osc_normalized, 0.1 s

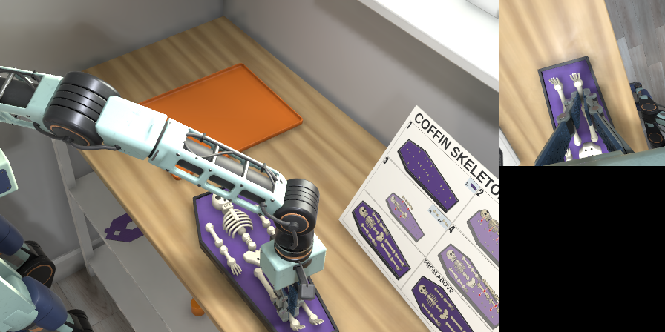R 404 -557 854, 0 0 -100, -99 13 0, 8. Base. Camera -65 -1081 1930, 41 57 -71, 81 -58 1

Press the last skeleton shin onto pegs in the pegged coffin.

[0.000, 0.000, -0.004, 0.000, 0.000, 0.000, 1.00, 0.000, 0.000, 0.000]
